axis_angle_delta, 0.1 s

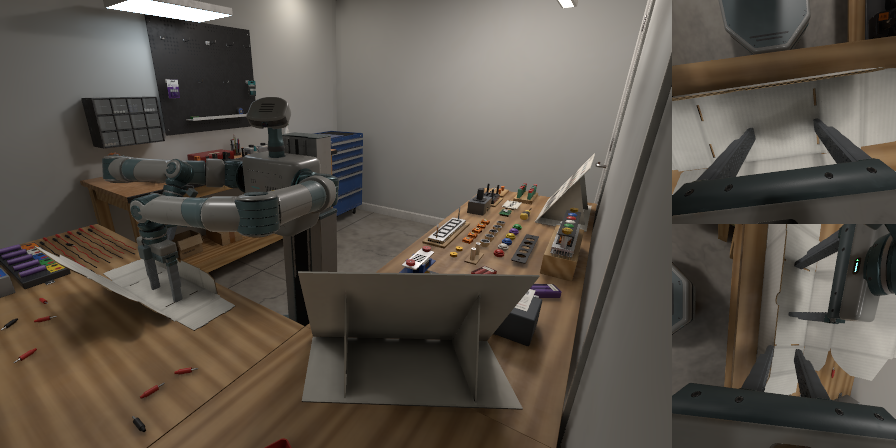R 516 -96 96, 50 8 -86, 87 -2 50, 39. L 584 42 15, 0 0 -100, -1 100 0, 108. Base. Camera 1008 987 569, -75 -55 -36, -59 81 -1

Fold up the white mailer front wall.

right position: -2.2 -3.4 1.6; rotation: 0.89 0.12 0.44 18.0; gripper: 3.9
left position: -0.2 0.1 -1.8; rotation: 0.18 0.37 -0.91 1.0; gripper: 10.9
base: 0.0 0.0 0.0
